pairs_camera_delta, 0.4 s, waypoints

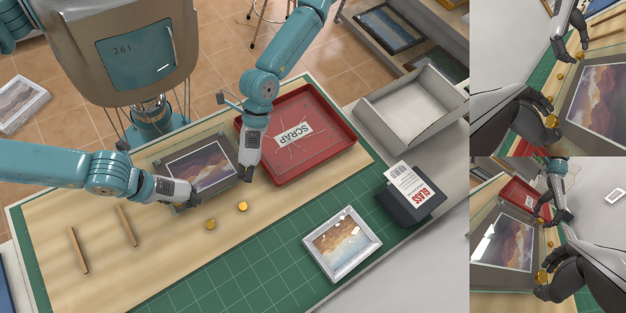R -138 108 720, -7 45 89, 100 3 6, 35, tips 15 22 124, 24 72 126, 6 71 125. L 24 25 774, -6 44 90, 1 -90 44, 34, tips 15 -22 124, 24 -71 126, 7 -71 125. Base. Camera 768, 6 -45 -89

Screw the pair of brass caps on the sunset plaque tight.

R: position x=+0 y=+0 z=+1 rotation rx=+2.7 ry=-16.6 rz=-34.1 grip=-1 thumb thumb_x=+0 thumb_y=+0 thumb_z=+0 index index_x=+0 index_y=+0 index_z=+0 | L: position x=+0 y=+1 z=-1 rotation rx=+1.9 ry=-18.3 rz=-36.8 grip=-1 thumb thumb_x=+0 thumb_y=+0 thumb_z=+0 index index_x=+0 index_y=+0 index_z=+0 middle middle_x=+0 middle_y=+0 middle_z=+0 | base forward=+0 left=+0 turn_left=+0.0
